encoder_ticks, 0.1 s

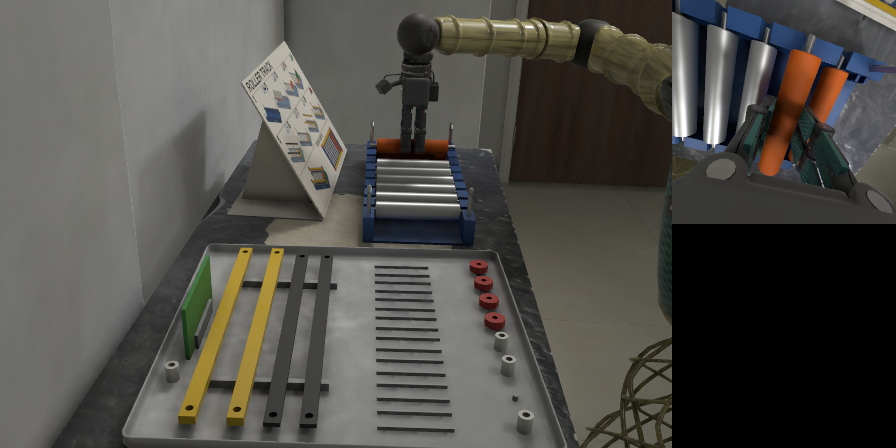R joints 146 91 40 120 -88 -96 33, 533 -540 844, 0 0 -100, -7 -100 0, 31. Torso joints 479. Base. Camera 720 989 1335, -1 -91 -41, -100 1 1
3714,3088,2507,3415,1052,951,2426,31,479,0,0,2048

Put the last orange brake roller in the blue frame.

3711,3089,2505,3416,1048,955,2425,1,479,0,0,2048
